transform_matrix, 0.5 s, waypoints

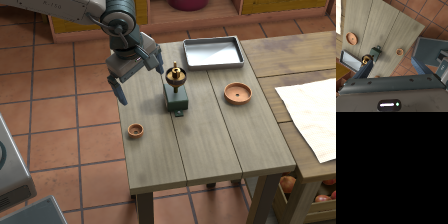R 476 -167 208, 21 2 -98, -96 -21 -21, 110. Camera 126 -851 934, 36 58 -73, 85 -52 1
matrix: 0.206 -0.955 0.213 0.476 -0.978 -0.205 0.024 -0.167 0.020 -0.213 -0.977 0.208; gripper: 0.110

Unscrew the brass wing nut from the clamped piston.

matrix: 0.350 -0.882 0.315 0.522 -0.923 -0.381 -0.043 -0.142 0.158 -0.276 -0.948 0.227
